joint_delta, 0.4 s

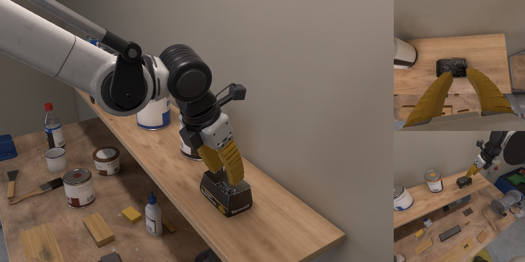R joints 55 30 126 8 68 -20, 436 -528 507, 32 -24 -92, -60 -80 0, 37. Torso joints 508. Camera -170 -613 942, 85 21 -48, 23 -97 0

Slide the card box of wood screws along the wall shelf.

R516536518502472519499
